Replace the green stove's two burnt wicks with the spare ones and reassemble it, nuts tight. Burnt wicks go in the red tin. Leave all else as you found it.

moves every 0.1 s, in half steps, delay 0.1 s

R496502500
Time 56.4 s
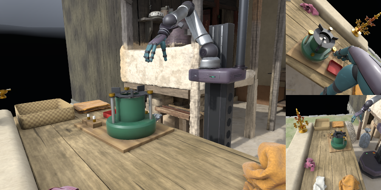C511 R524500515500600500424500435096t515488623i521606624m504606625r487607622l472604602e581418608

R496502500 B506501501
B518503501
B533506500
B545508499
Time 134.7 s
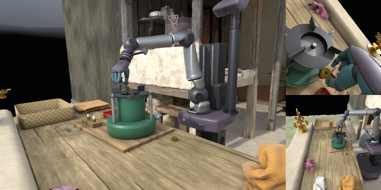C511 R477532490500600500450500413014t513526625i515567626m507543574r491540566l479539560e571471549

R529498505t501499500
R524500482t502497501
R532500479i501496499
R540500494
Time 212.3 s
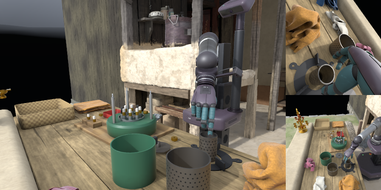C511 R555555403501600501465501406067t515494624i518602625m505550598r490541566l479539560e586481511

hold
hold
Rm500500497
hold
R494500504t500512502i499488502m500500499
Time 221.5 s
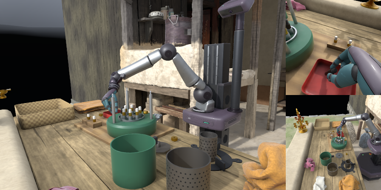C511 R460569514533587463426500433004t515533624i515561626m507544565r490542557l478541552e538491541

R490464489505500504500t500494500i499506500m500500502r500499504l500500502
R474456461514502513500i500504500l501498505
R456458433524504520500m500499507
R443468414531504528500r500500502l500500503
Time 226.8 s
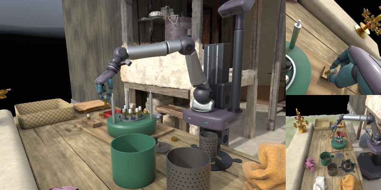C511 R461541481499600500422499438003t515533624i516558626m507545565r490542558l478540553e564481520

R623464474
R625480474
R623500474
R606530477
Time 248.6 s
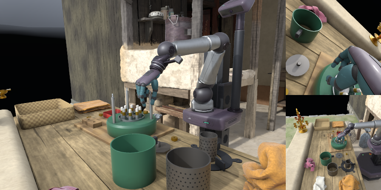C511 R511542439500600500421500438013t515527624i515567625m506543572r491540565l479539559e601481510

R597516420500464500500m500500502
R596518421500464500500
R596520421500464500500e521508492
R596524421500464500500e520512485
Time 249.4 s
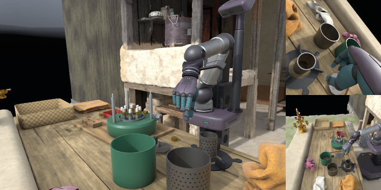C511 R546549410500600500455500411013t515527624i515567625m506543574r491540566l479539559e605483506

R551534458500480500500
R526524477
hold
hold
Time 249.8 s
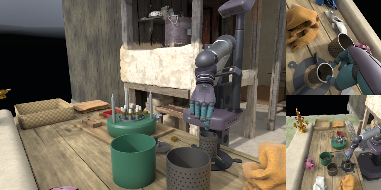C511 R555554403500600501465500406013t515527624i515567625m506543574r491540566l479539559e606485504

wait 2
Rt500499501i500502501m500500501
Rt500491502i500511502m499501511
Rt500477502i504525502m499512532
Rt500467499i506528499m498539546
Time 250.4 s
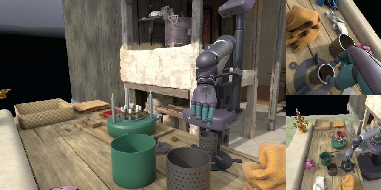C511 R555555403500600500465500406022t515522626i515574627m506543581r491540566l479539559e606485504

Rt500470497i506526497m500559537
Ri505516497m501545518
Rm502527502
Rm501510499
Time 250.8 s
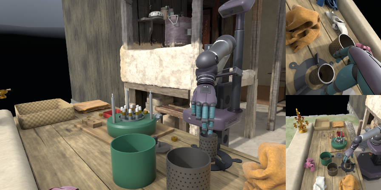C511 R555555403500600500465500406096t515489623i522605624m505599626r491540566l479539559e606485504

Ri501501500
Rt500504501i501498501m500497500
R497504501t500516501i501488500m500487500
R497506501i500489501
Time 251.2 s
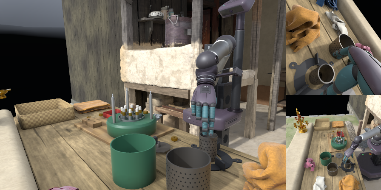C511 R555555403500600500465500406096t515490624i524604625m506603625r491540566l479539559e606485504

Rt500512500i500490499m500488500
R498506499m500495500
R498508499i500495500m500495500
R498508499t500501500
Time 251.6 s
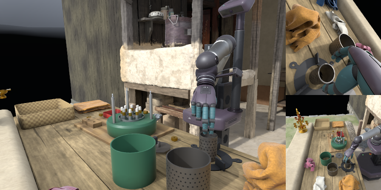C511 R555555403500600500465500406070t515505624i524590625m506590625r491540566l479539559e606485504

R497518501
R497530501498500499500i500499500
R496542500
R496544500
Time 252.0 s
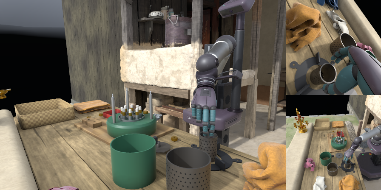C511 R555559403500600500465500406067t515506624i524588625m506587625r491540566l479539559e605486503

R497534501
R497520501
hold
hold
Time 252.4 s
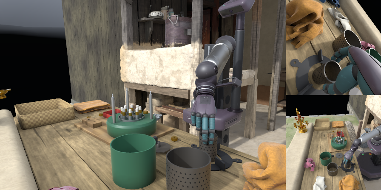C511 R555564403500600500465500406066t515506624i524587625m506587625r491540566l479539559e605486502

hold
Rt500505500i500495500m500495500
R498504499
Rt500505500i500495500m500495500
Rt500505500i500495500m500495500
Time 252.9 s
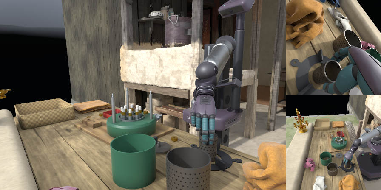C511 R555564403500600500465500406058t515510624i524583625m506583625r491540566l479539559e605486502

Ri500495500m500495500
Rt500499500i500495500m500495500
Rt500503500i500499500m500499500
Rt501514499i499496500m500496499r499500498l500501499
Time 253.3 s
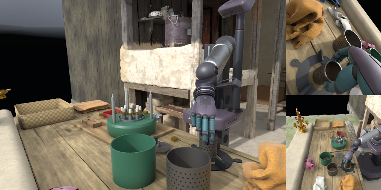C511 R555564403500600500465500406053t515510624i524578625m506579625r491540566l479539559e605486502

Rt502523497i499492499m500493498r500500497l501500497
Rt502524496i499490498m500490497r500500497l501501497
Rt501524496i499487498m500487497r500500497
Rr500500497l501501498
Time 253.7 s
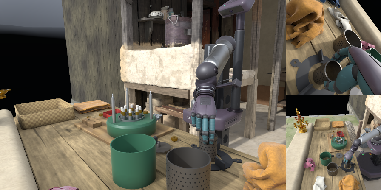C511 R555564403500600500465500406050t515514624i524579625m506579625r490540562l479540556e605486502

Rr500500497l500500498
R497498501r500500497l500500498
R497482501
R497462501r500501497l500501498
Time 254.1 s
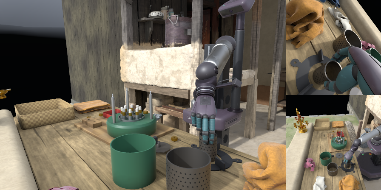C511 R555563403500600500465500406050t515514624i524578625m506579625r490540559l479540554e605486502

R493442506e511496510
R486430511500502500500
R468420527501506498500r499501499l500501498
R450412541501510498500
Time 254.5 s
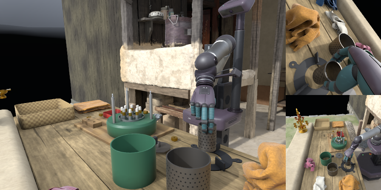C511 R553552405500600500464500407050t515514624i524578625m506579625r490541557l478541552e605484506

R434410555500512500500
R429412562500512500500r500501499
R425418566500514500500
R422422567501514498500
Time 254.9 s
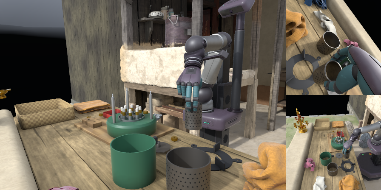C511 R542536415500600499457500410050t515514624i524578625m506579625r490542556l478542551e602480513

R419426570502516501500e488486525
R418428572502516501500e490488522
R417432574500516500500e488490521
R413434577500516500500
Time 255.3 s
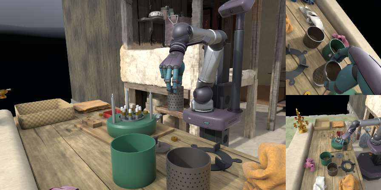C511 R528522428500600500449500414050t515514624i524578625m506579625r490542556l478542551e599477517

R413442578500516500500
R411446577500516500500
R410454579501518498500
R406462582501518498500
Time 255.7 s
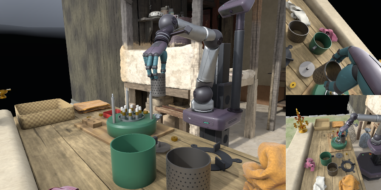C511 R513512442500600499440500420050t515514624i524578625m506579625r490542556l478542551e594476520

R403474585500518500500e476500500
R403492585500518500500
R407520580502518501500
R415548573502516501500
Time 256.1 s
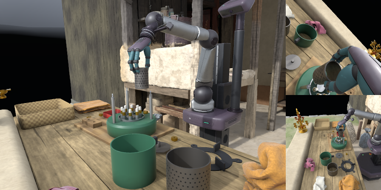C511 R497510457500600499432500427050t515514624i524578625m506579625r490542556l478542551e588476520

R433580557500512500500
R453600540500508500500
R472596522500506500500e506502496
R483578512
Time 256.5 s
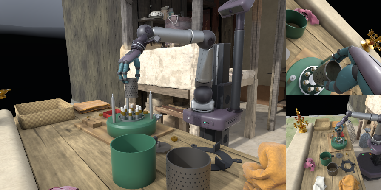C511 R488525465500600500427500431050t515514624i524578625m506579625r490542556l478542551e586477519

R493546506
hold
R497506501
hold
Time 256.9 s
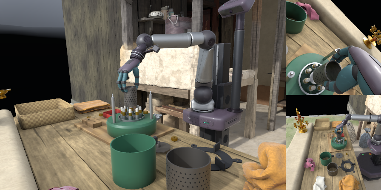C511 R487531466500600500427500432050t515514624i524578625m506579625r490542556l478542551e586477519

R496502500
hold
R495502497
R495506497501500498500
R495518497
R496530500
R496542500
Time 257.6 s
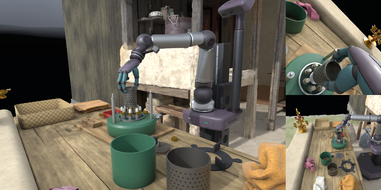C511 R487532466501600500427501432050t515514624i524578625m506579625r490542556l478542551e585477518

R496546500t502525495r500501500
R498546499
R498542499
R498534499
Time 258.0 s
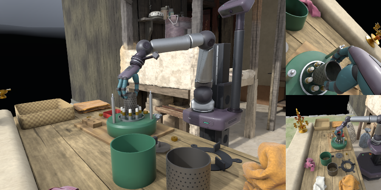C511 R487540466501600500427501432049t515514624i524578625m506579625r490543556l478542551e585478517

R496528500
R496522500
R496520500
R497514501
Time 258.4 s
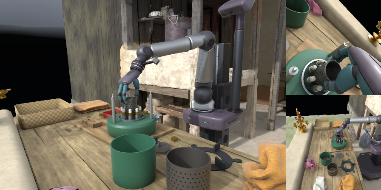C511 R487544466501600500427501432049t515514624i524578625m506579625r490543556l478542551e584478517

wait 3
Rt501512498i499494499m500494499
Rt500501500i500499500m500499500
Rt500498500i500502500m500502500
R496498498t500497500i500504500m500504500
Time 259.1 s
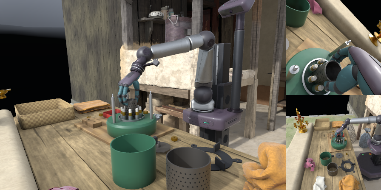C511 R487545466501600500427501432052t515512624i524579625m506579625r490543556l478542551e584478517

R496488498t500493500i500509500m500509500r500499502l500499501
R496476500r500500504l501498505
R497468501t500496500m500504500r500499505l500499504e513498501
R497468501i500501500r500499503l501498504
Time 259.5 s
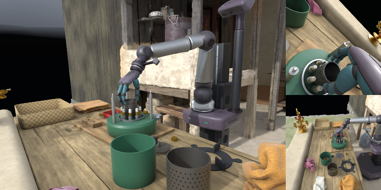C511 R487542466501600500427500432067t515506624i524587625m506588625r490543559l479540554e585478517

R498478499t500501500r500497504l500499504
Rl500499504
Rr500499503
Rr500500502
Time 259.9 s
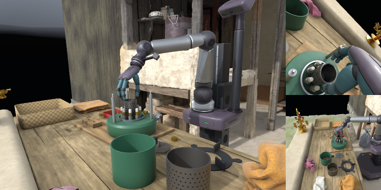C511 R487538466501600500427501432067t515506624i524588625m506588625r490540564l478539559e585478517

Rr500500502
R496500498t500506500i500494500m500494500l501500501
R502482492t500512500i500488500m500488500
R509464480499502502500t500512500i500488500m500488500
R525454452497502505500t500511500i500488500m500488500
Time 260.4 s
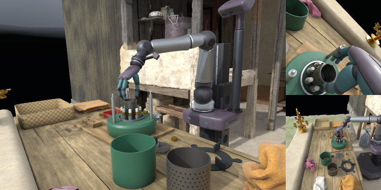C511 R487537465501600500427501432055t515512624i524582625m506582625r490540566l479539560e586478517

R542460425495504506500t500510500i500488500m500488500
R555476402494506508500t500509500i500488500m500488500
R562494392493508510500t500510500i500494500m500495500e557510473
R566508387493508510500t500504500i500496500m500496500e560518462
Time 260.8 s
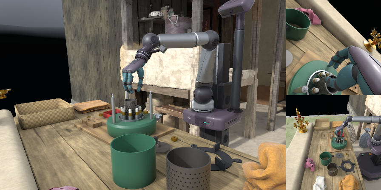C511 R495530452496600497425496434024t515526625i524565626m506565626r490540566l479539560e593478515

R566518387491508509500t500504500e561524455
R565524389491508509500t501504499i499496499m500496499l500500499e560532451
R563530388490508511500t500501500i500499500m500499500l500501500
R563534388490506511500
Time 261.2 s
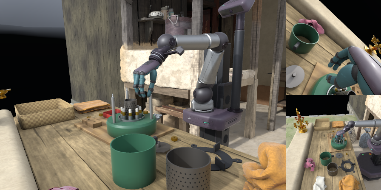C511 R507533431490599493422488439015t515532624i524561625m506562625r490540566l479539559e602483506

R562536390493506510500t500499500
R564538391493506510500i500501500
R563540393491508509500
R563542393491508509500e557578434
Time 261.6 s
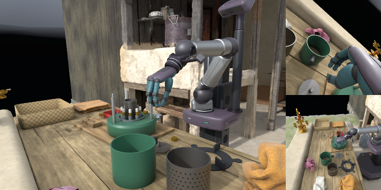C511 R518538412483598489421480442016t515531624i524562626m506562625r490540566l479540560e610493496

R563542393491508509500e553586434
R563546393493506510500e546594435
R563546393493506510500
R560548396491506509500
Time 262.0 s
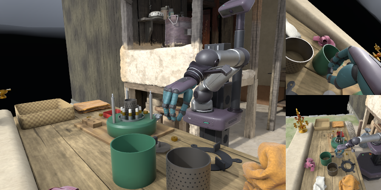C511 R529546392476596486420472447016t515531624i524562626m506562625r490540566l479540560e617508484

R559546397491506509500
R549540415492506507500
R537532436495504506500
R519520465
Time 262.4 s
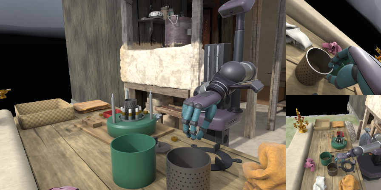C511 R539553375470594483419466452016t515531624i524562626m506562625r490540566l479540560e618522476

R508510484
hold
hold
hold
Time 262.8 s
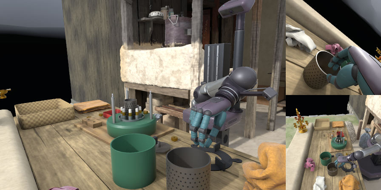C511 R541554372469593482420464452016t515531624i524562626m506562625r490540566l479540560e618524475

R497512501
R497524501
R498532499
R498534499
R499532502
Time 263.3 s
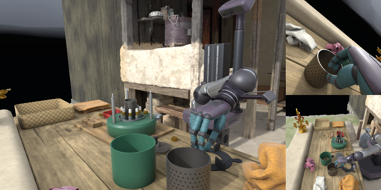C511 R541558372469593482420464452016t515531624i524562626m506562625r490540566l479540560e619525475

R499530502
R497522501
hold
hold
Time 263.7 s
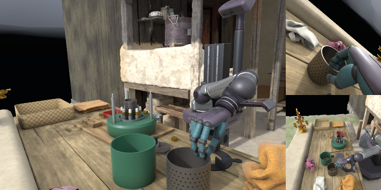C511 R541563372469593482420464452016t515531624i524562626m506562625r490540566l479540560e620527474

hold
hold
hold
R497500501
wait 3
Rt500504500i500495500m500495500
R497504501
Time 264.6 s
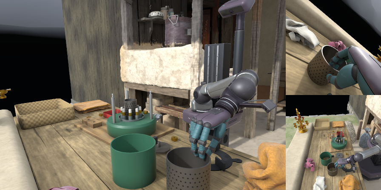C511 R541562372469593482420464452015t515532624i524562626m506561626r490540566l479540560e619527474

Rt500504500i500494500m500494500
Rt500504500i500494500m500494500
Rt500504500i500494500m500494500
Rt500504500i500494499m500495499
